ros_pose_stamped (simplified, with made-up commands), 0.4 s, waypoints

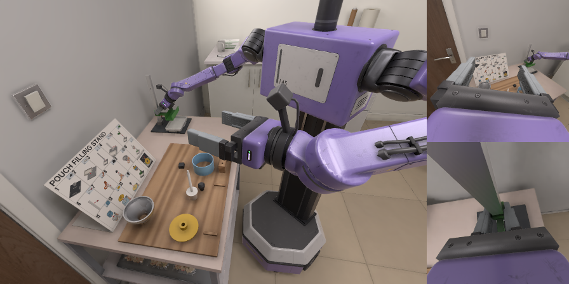R 363 -761 105, 50 -54 -68, -74 -68 0, 28. L 546 80 488, 27 -96 -7, -96 -26 -14, 94. Base. Camera 733 351 710, -45 -65 -62, -79 61 -6
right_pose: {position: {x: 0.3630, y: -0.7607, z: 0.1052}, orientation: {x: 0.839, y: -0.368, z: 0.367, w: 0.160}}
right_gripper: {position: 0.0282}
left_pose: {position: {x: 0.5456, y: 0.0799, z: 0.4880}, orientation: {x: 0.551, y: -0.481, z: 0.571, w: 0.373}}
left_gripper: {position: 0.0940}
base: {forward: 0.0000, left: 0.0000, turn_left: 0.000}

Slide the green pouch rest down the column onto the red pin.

right_pose: {position: {x: 0.3629, y: -0.7602, z: 0.0905}, orientation: {x: 0.839, y: -0.368, z: 0.367, w: 0.160}}
right_gripper: {position: 0.0412}
left_pose: {position: {x: 0.5454, y: 0.0802, z: 0.4880}, orientation: {x: 0.551, y: -0.481, z: 0.571, w: 0.373}}
